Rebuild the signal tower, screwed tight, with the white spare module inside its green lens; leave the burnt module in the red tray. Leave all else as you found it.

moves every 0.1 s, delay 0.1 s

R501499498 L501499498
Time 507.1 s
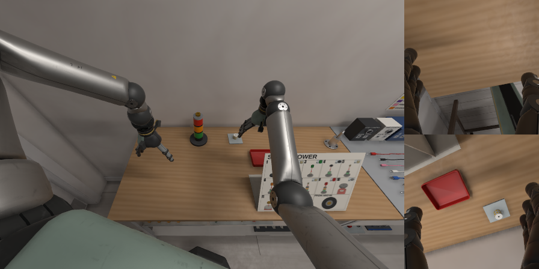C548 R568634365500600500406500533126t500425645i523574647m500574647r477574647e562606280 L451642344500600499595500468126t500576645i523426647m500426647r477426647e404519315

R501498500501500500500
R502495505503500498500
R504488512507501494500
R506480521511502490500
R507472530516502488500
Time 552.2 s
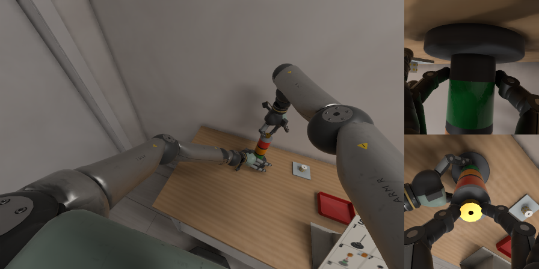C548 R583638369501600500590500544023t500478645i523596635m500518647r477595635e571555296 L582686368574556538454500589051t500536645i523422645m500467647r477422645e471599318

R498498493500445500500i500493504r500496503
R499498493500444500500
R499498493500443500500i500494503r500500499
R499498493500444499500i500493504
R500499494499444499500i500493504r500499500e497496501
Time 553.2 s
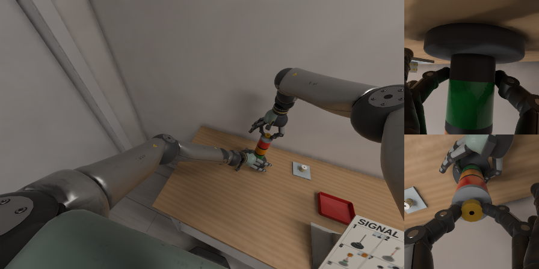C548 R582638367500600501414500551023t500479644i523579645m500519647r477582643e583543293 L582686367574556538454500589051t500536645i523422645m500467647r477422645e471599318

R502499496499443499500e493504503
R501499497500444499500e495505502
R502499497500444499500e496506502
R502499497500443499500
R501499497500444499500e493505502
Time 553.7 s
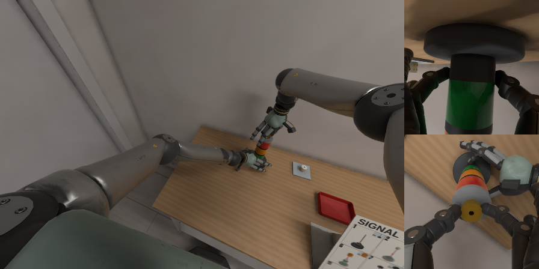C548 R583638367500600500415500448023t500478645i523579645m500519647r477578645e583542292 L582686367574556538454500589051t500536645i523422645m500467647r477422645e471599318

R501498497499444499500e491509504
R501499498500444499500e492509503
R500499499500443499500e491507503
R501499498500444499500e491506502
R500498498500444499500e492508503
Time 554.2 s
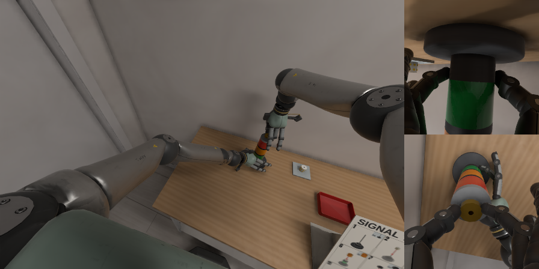C548 R583638368500600500506500400023t500478645i523579645m500518646r477578645e582543293 L582686367574556538454500589051t500536645i523422645m500467647r477422645e471599318

R500498498500444499500e492509503
R499499498500443499500e492508503
R499498498500444499500e492504502
R499498497500443499500e493502501
R499498497500444499500t500516494i500499500m500477490
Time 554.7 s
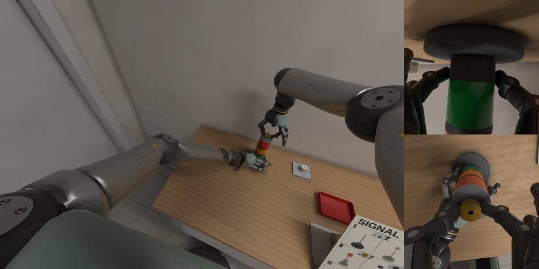C548 R583638368500600500591500459023t500478645i523579645m500518646r477578645e580543293 L582686367574556538454500589051t500536645i523422645m500467647r477422645e471599318

R499498497500444500500t500506498m500491497
R498498496499446500500t500499500i500501500m500499500
R499498496500465499500i500501500m500500499
Rt500499500m500500499
R499499498500498500500t500498500m500499499
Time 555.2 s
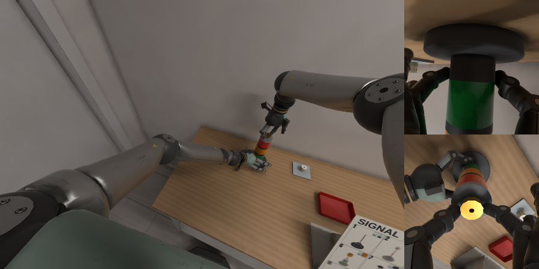C548 R583638368500600500587500550027t500477645i523579645m500521647r477578645e580537293 L582686368574556538454500589051t500536645i523422645m500467647r477422645e471599318

Rt500497500m500500499
Rt500495500i500507497m500504500r500507497
Rt500496500i500514492m500505500r500514492
R499498498500503500500t500498500i500514492r500514492
R500498498501520500500i500512492m500502500r500513491
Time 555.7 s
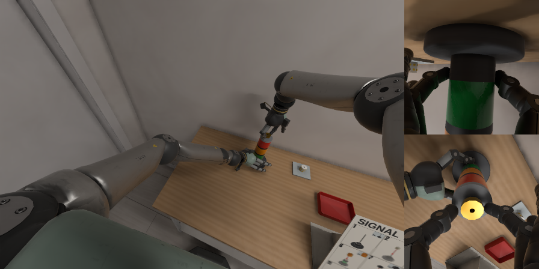C548 R583638368500600500586500551035t500473645i523585642m500525646r477585642e580537293 L582686368574556538454500589051t500536645i523422645m500467647r477422645e471599318

R500499498501540500500i500510493r500512491
R500500498500550501500r500509493 Lt500479495m500532488
R499499498500552501500t500501500i500506495m500499500r500506495
R499499498500551500500t500505500m500495500e490522506
R499499497500549500500t500508500m500492500
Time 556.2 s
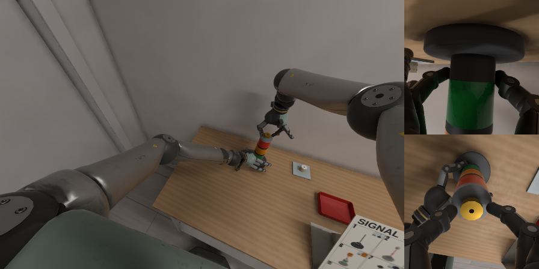C548 R583638369500600500599500483037t500472645i523600632m500527646r477602630e580542293 L582686368574556538454500589051t500536645i523422645m500467647r477422645e471599318

R499500496500532500500t500511500m500490500
Rt500502499m500497499
Rt500506498i500498502m500489496r500499500
Rt500512494i500495504m500478490r500497503
Rt500517493i500492506m500473488r500494505
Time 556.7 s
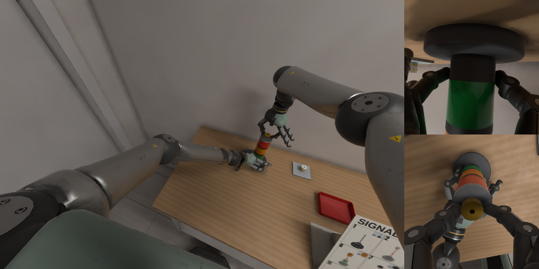C548 R583638369500600500580500440026t500478645i523602630m500521646r477600631e578547294 L582686368574556538454500589051t500536645i523422645m500467647r477422645e471599318

Ri500493505r500494505
R499498496t500518493i500494505m500473488r500494505
R499498495i500493504r500495504
Ri500493504r500496503
R499498495i500494504
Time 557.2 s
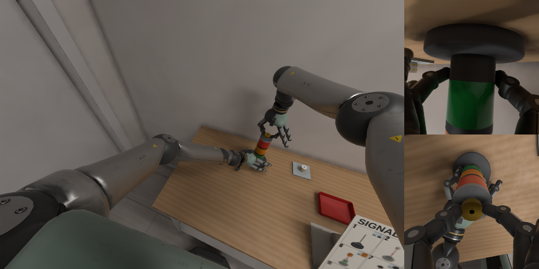C548 R583638369500600500580500440023t500479644i523592638m500520646r477591638e579547294 L582686368574556538454500589051t500536645i523422645m500467647r477422645e471599318

Ri500493504
hold
R499498495500492500500
R499498495500475500500i500496502
R499497496500461500500
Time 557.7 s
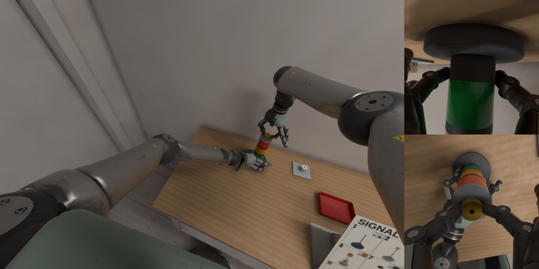C548 R583638368500600500583500444023t500479644i523582643m500520646r477589640e579546294 L582686367574556538454500589051t500536645i523422645m500467647r477422645e470599318

R499497496500457499500
R499496496500456499500
R500495496500456500500
R500494496500464500500
R500496496500482500500
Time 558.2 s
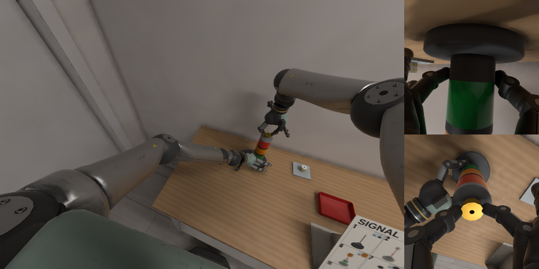C548 R583637368500600500598500518023t500479644i523579645m500520646r477589640e580539293 L582686367574556538454500589051t500536645i523422645m500467647r477422645e471599318

hold
hold
hold
hold
R500499498
R500499499
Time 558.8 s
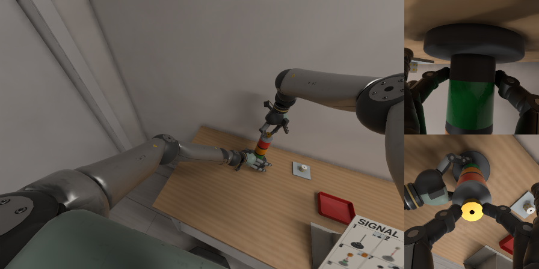C548 R583636368500600500594500534023t500479644i523579645m500520646r477589640e581537292 L582686368574556538454500589051t500536645i523422645m500467647r477422645e471599318

hold
hold
hold
R500495497500505500500 Lt500488498m500518495
R502491495500513500500e500505501 Lt500499500m500502500
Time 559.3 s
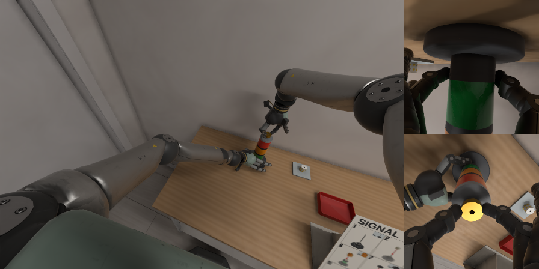C548 R583636368500600500594500534023t500479644i523579645m500520646r477589640e580538293 L582686368574556538454500589051t500536645i523422645m500467647r477422645e471599318

R509489489500523500500e511500497 Lt500501500m500499500
R518489480500531500500e524496492
R529491469500535500500 Lt500501500
R538496461500535500500 Lt500501500m500501500
R542499458500536501500 Lt500505500m500497500
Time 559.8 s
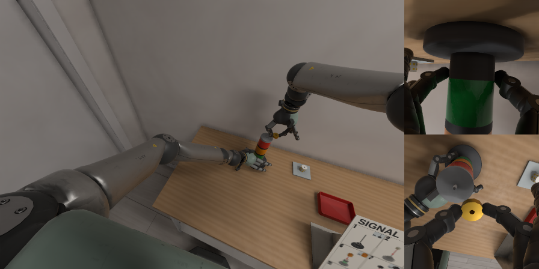C548 R591632361500600500599500488023t500479644i523579645m500520646r477589640e593534287 L582685368574556538454500589056t500538645i523422645m500464647r477422645e471599318

R540503460500536501500 L499499498t500509500i500488494m500491500r500489494
R532515467500536500500 L496498497t500511500i500484490m500490500r500486492
R523530475499537500500 L492497496t500506500i500483489m500493500r500482490
R515544483499537500500 L484494492t500502500i500486490r500486491
R510553488500537500500 L477490490499501501500t500502500i500490492m500497500r500489491
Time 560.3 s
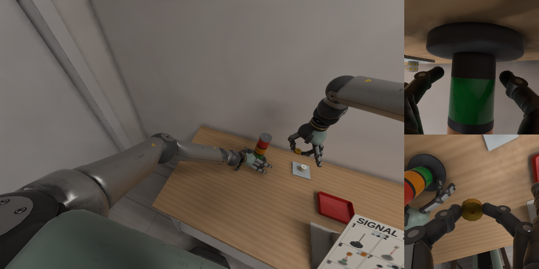C548 R609638343500600500569500428023t500479644i523579645m500520646r477589640e616538274 L580685367574556538454500589074t500547645i523408637m500456647r477408638e468598320

R508555490500536500500 L477479492498506503500i500494495r500495495
R508556490500536500500 L482465497497511506500
R509555489501536500500 L488452503496516510500i500496497r500498498e490449523
R509555489501536500500 L493443507496520513500i500497497e503439521
R508546491501531500500 L495441509496522515500i500499499r500495496
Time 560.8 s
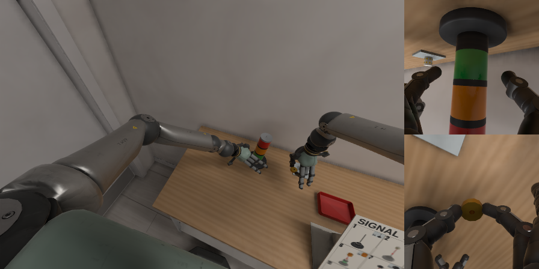C548 R616669337500600499506499400023t500479644i523579645m500520646r477589640e620560272 L571670365573564525468500595078t500549645i523399630m500453647r477402633e456582330

R505536492501524499500 L495440510497522516500
R502519496501514499500 L495450508498518513500
R500506498500506500500 L496461506498513510500
R499500499 L497476503499508506500r500498498
L498489501500504503500
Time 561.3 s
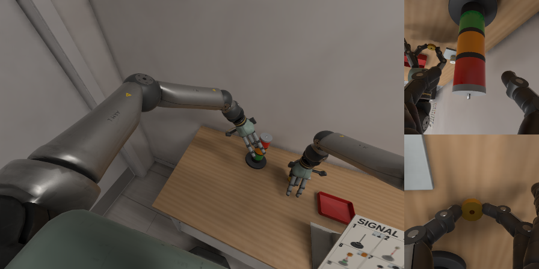C548 R618686334500600500468500405023t500479644i523579645m500520646r477589640e617573271 L568644370559580499502500600078t500549645i523398629m500453647r477399630e463555334

L498498499
Lr500498498
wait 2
Lr500497497
hold
R498498499
hold
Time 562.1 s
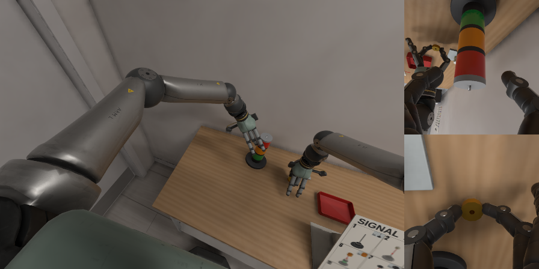C548 R618686334500600500468500405023t500479644i523579645m500520646r477589640e617573272 L568641370557582497505500600078t500549645i523398629m500453647r477399631e465553333

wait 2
R499502499 L504500498t500497500m500503500r500498498
R499506499 L510502498t500496500m500504500
R499510499 L519505497t500500499m500501500
R499511499t500514495i500499500m500479492 L524507498t500495500i500502501m500508500r500499499
R499509498t500505499m500493498 L524506497t500501500i500500499m500501500r500497497
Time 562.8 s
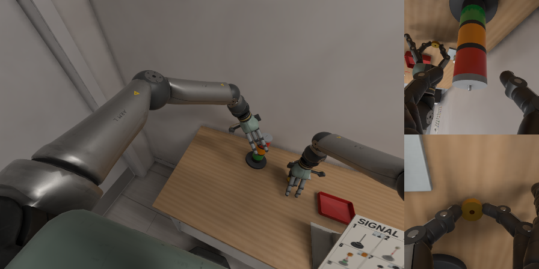C548 R618689335500600500468500405023t500479644i523579645m500520646r477589640e616575272 L573643370557582497505500600073t500547645i523398629m500456647r477400632e471555332

R500505498t500499500i500501500m500500501 L518504498t500497500i500499499m500503499r500497497
Ri500501500m500501500 L509502498t500495500m500504500
R498501498t500499500 L503500499t500491500m500508500
Rt500499500m500501500 Lt500489500m500510500
Rt500497500m500503500 Lt500488500m500511500
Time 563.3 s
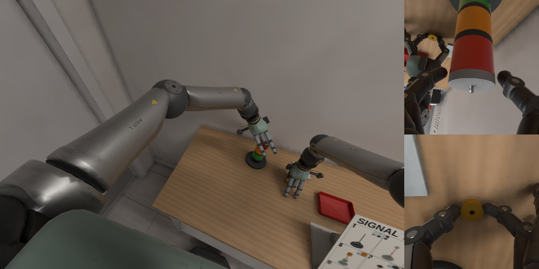C548 R618692335500600500468500405027t500478644i523580645m500522646r477589640e614576273 L582645369557582497505500600062t500542645i523397629m500462647r477401632e480558329

Rt500492500i500507496m500507500r500504497 Lt500492500m500508500
R499500498t500489500i500513492m500509500r500509493 L498498499t500494499i500502502m500512498r500498498
R499495498t500489501i500514492m500510501 L498494498t500487497i500506505m500524493r500501501
R499489498t500490501i500513491m500508501r500506495 L498487499t500481495i500506505m500532489r500504503
R498483499t500497501i500511492m500502501 L498475499i500506505r500506504
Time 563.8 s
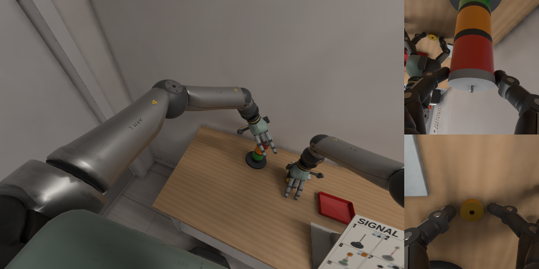C548 R618691334500600500468499405043t500469644i523591638m500530646r477593637e614576273 L582645369557582497505500600052t500536645i523399631m500466647r477402633e480558328

R498479499501500500500t500499500i500505496m500501500r500504497 L497466498t500479495i500506505m500532490r500506505
R495480500502501501500i500507494m500499500r500505496 L495463494500502500500i500507505r500507504
R492482504503503503500i500504496 L491466488500504500500i500507505r500507504e489477503
R488479509505506506500r500504497 L482477478500508500500i500507504r500507504e479478505
R484474514506507509500i500501499r500504497 L473491467500513500500i500507504r500507504
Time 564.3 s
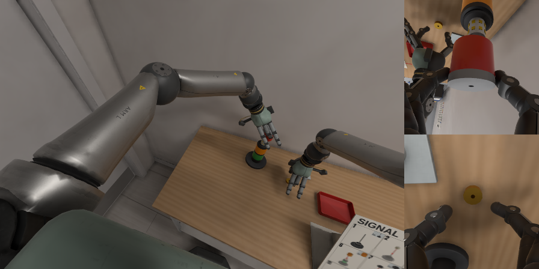C548 R617682336498600503466502406049t500466645i523601630m500532647r477596635e619570270 L580628367557582496508499600051t500536645i523409638m500467647r477412640e475547330

R482471516507508511500r500504497e508490493 L468503462499516500500i500506503r500507504
R480470516508508511500r500504496 L469512462499518500500i500506503
R481471516507508511500 L475528468500517500500i500506503r500504502
R482470517507508512500 L481542474500517500500
R483471516507508512500 L485550480499516500500
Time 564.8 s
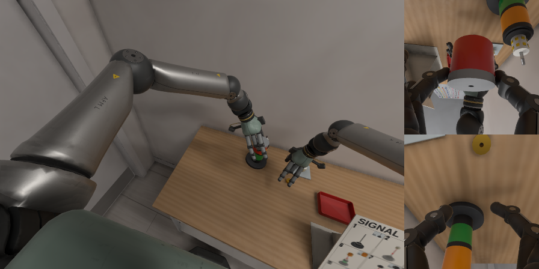C548 R608667345481597518451506413049t500466645i523602629m500532647r477601631e626566264 L566632349554582480536499593051t500536645i523419643m500467647r477420644e461544334

R481471517506508512500 L486553483499516500500
R481471516506508512500 L486553483500515500500
R481471516506507513500 L486553483500515500500
R484475513505506511500 L486551483500514500500
R486479511504505509500 L487547484501513500500
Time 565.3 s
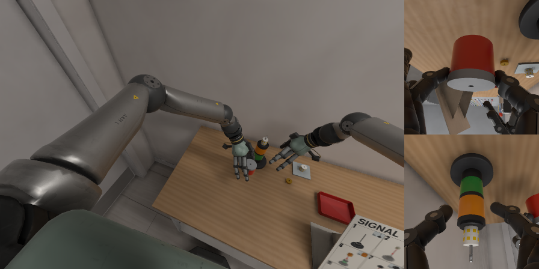C548 R598651355463587533437503422049t500466645i523602629m500532647r477602629e629565259 L558662339545582464562500578051t500536645i523421645m500467647r477421645e466559333

R490486507502503506500 L490536487501510500500
R495494502501501503500 L493522492500506500500
L496510496500503500500
R499499499
hold
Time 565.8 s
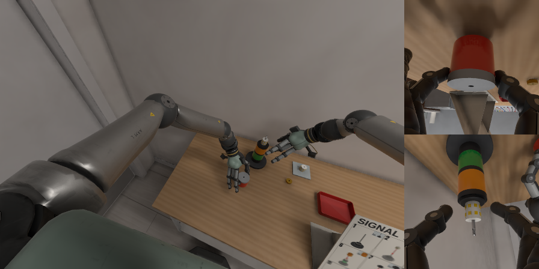C548 R594645359457582538433500425049t500466645i523602629m500532647r477602629e630566258 L553679333538582457574500567051t500536645i523421645m500467647r477421645e472569330

hold
R494500502t500501500m500498500 L499502499
R489501507t500505500m500495500 L499506499
R483503512i500499501m500493499r500499501 L498509499
R478504516t500501500i500500499m500499500r500501500 L498511500t500484497i500501500m500524494r500501500
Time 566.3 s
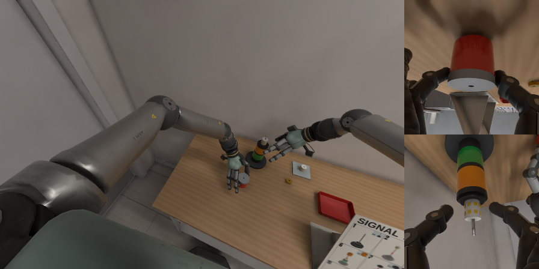C548 R591645362457582538434500425044t500468645i523602629m500529647r477602629e628566260 L553681333538582457574500567051t500536645i523421645m500467647r477421645e472570330

R480504515t500502500m500499500 L498509500t500495499m500509499
R484503511t500506499i500499501m500492498r500498502 L498505499t500501500i500499500m500500501r500499500e503511496
R490501505t500501500i500501499m500499500r500499500 Li500499500m500500499r500499500
R496500501t500503500m500497500 Lt500501500m500500499
Rt500505500m500496501r500501499 Lt500501500
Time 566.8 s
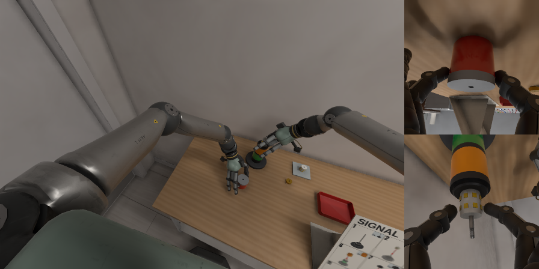C548 R584648368457582538433500425034t500472644i523602630m500524646r477601630e622568267 L554685333539582457574500567055t500538645i523421645m500465647r477421645e474575328

R499499499t500509501m500492501 Lt500503500m500498500
Rt500509500m500497500 Lt500507500i500492496m500493500r500492496
R498497499t500508498i500499501m500489496r500498502 L498498500t500509500i500486492m500489500r500487492
R498493499t500513495i500497503m500478491r500495504 L497494502t500507500i500486492m500492500r500483489
R498487499t500517492i500495504m500471486r500494505 L494489504t500504500i500488492r500485489
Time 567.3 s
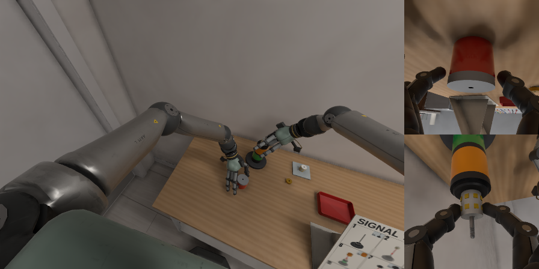C548 R583647368457582538433500425023t500479645i523602629m500519646r477601630e622568268 L553685333538582457574500567070t500544645i523411640m500457647r477412640e473575328

R499477499i500494505m500472487r500494505 L491483507i500491493r500489492
R499468498t500518493i500494505m500472487r500494505 L489480509r500493495
R498465498t500517493i500494505r500493505 L490482508i500496496
R499468497i500493504r500493504 L492488505r500499499
R500473490500497500500i500493504r500493504 L496493502i500496496
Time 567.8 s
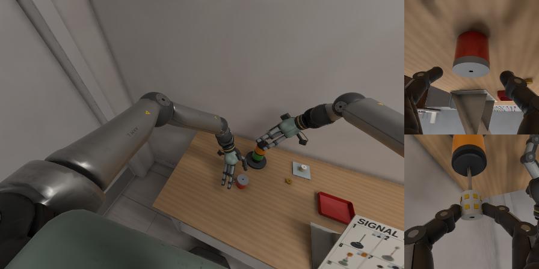C548 R584633368457582538433500425021t500480644i523594636m500518646r477592638e624562266 L549676338539582457574500567074t500547645i523402633m500455647r477399631e469569331

R503482479500494500500i500493504r500493504 Li500496496r500498498
R507492464500490500500i500494503r500493504 L500498500500499500500i500496497
R509499453500486500500i500495503r500493504e519494475 L501497502500498500500t500502500m500498500
R509510450499485500500i500495503r500493503 L504493508500494500500r500497497
R508520453499485500500 L508489515500488500500i500496496
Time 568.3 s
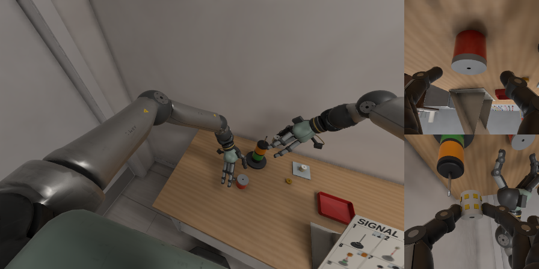C548 R587628351452582531447501415021t500480644i523584641m500518646r477581643e632557256 L549675339539582458572500569076t500547645i523401632m500454647r477399631e468567332

R507534460500486500500i500496503 L512485522500483500500
R505543467500487500500i500495502 L514482526500481500500i500496497
R505548469499488501500 L515480529500479500500i500497498
R505549470499488500500 L516480529501479499500i500497497
R505550469500488500500 L516481527501479499500
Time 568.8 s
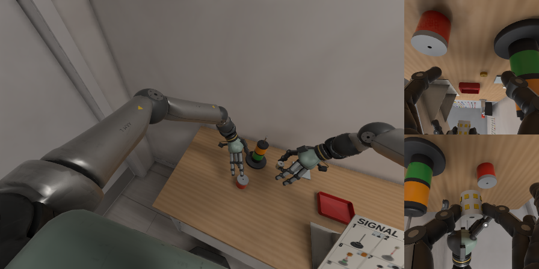C548 R590649331445582517470500405021t500480644i523577645m500518646r477577645e636564247 L558666354551582474545501589077t500548645i523398630m500453647r477399631e465567332

R504548470501488500500 L515481526500479500500
R505548470500488500500 L514481525500480500500i500497497
R505548470500489499500 L514482523500482500500
R504540475500491499500 L509488516500487500500
R503530481500493500500 L505493510501493499500
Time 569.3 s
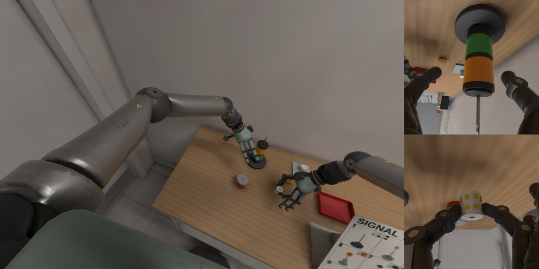C548 R593677314443582505492500400021t500480644i523577645m500518646r477577645e635573247 L567657368557582494510501600077t500548645i523400632m500453647r477399631e467566332

R500516489500496500500 L501496504501497499500
R499505495500498499500 L498498500
hold
L498499498500500500500
hold
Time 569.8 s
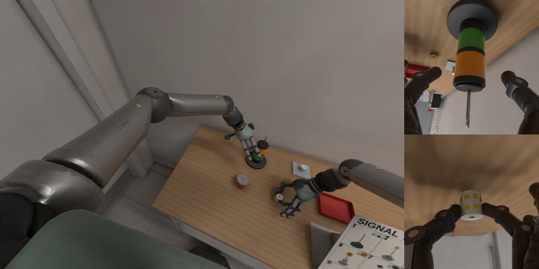C548 R594683310443582501498500400021t500480644i523577645m500518646r477577645e633577248 L568656370557582497505500600077t500548645i523400632m500453647r477399631e467566332

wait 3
L498499499
hold
R499499499 L498500499
hold
L498499499
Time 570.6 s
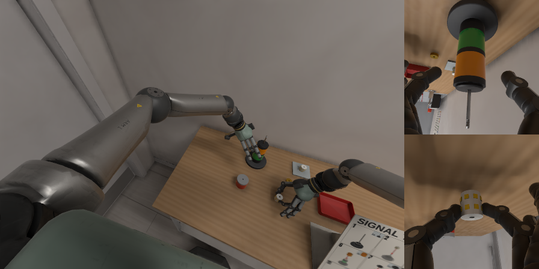C548 R594683310443582501498500400021t500480644i523577645m500518646r477577645e633577248 L568656370557582497505500600077t500548645i523400632m500453647r477399631e467566332

hold
R499501499 L501499499t500497500i500497498m500504500r500498498
R498504499 L506501498t500498500
R498508499 L514503497t500492499i500500499m500513499r500500499
R499511499 L523505497t500499500i500499499m500502500r500498498
R500510499t500509497m500485495 L525506497t500499500m500504500
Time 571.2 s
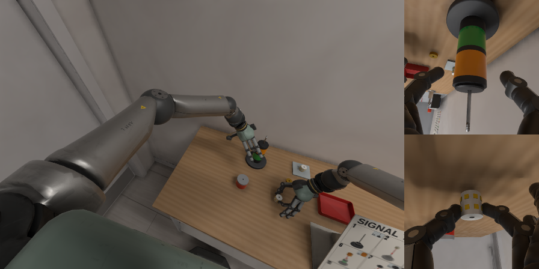C548 R594685310443582501498500400021t500480644i523577645m500518646r477577645e633578249 L571657370557582497505500600070t500546645i523399630m500459646r477400632e471567331

R499507499t500499500m500499500 L521505497m500496500
R499503499m500501500 L513502498t500496500m500504500
L505501499t500493500m500508500
R497500499t500499500 Lt500490500m500512500
Ri500502499m500501500r500502499 Lt500488500m500512500
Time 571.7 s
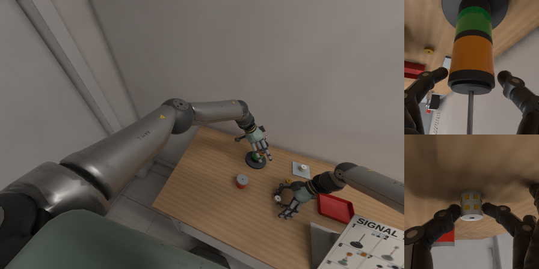C548 R594689311442582501498500400025t500478644i523577645m500520646r477577645e631580250 L581659369557582497505500600061t500542645i523397629m500463646r477401632e484570325

Rt500495500i500505498m500505500r500505498 Lt500496500m500501500
Rt500490500i500515493m500510500r500514493 Lt500494499i500502502m500511498r500498498
R501497499t500492500i500515492m500508500r500517491 L498495498t500487497i500506505m500524493r500501501
R503492499i500515490r500516490 L498490498t500481495m500532489r500504503
R507486499i500511492m500501500r500511492 L498481498i500506505m500530490r500506504
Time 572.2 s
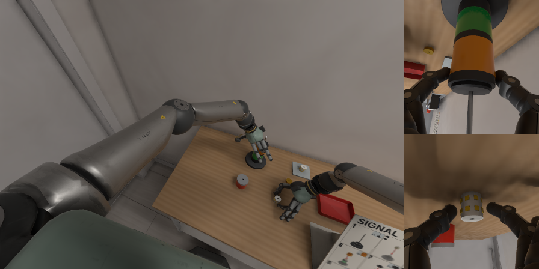C548 R594689310443582501498500400040t500471644i523590639m500528646r477590639e631580250 L581659369557582497505500600052t500537645i523399631m500467647r477402633e484570325

R512481499i500509493r500506495 L498471498t500480495i500506505m500532489r500506505
R513480499r500504496 L498462499i500507505r500507504
R509484498i500502498e503487502 L498458498i500507505r500507504
R505488502500501500500r500503498e500492503 L497457498r500507504
R501491507500503500500i500502498r500502498 L497457499i500505503r500507504
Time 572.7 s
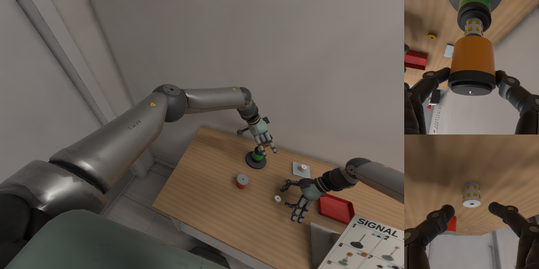C548 R600681310443582501498500400043t500469644i523601631m500530646r477599632e634574248 L581643369557582497505500600051t500537645i523409639m500468646r477412640e479560329

R497491515500507500500t500498500i500503497m500503500r500503497 L491463503499499500500r500507504
R494488524500511500500 L482471510499496500500
R492485530500513500500m500502500 L470484517500493500500i500503502r500504502e478488506
R491484533500514500500 L460496525500491500500
R492483534500515500500 L459511525500490500500
